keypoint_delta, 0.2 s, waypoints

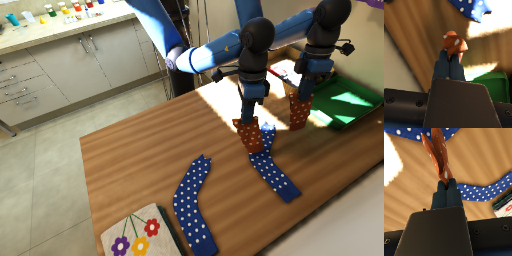R 128 411 363, 0 98 -22, -3 -22 -98, 4. L 321 408 444, -1 97 -22, 3 22 97, 5. Base. Camera 601, -7 77 63, 100 8 0

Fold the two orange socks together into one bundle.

R500500500500499496500501504 L500500500500502505500499496 B500500500
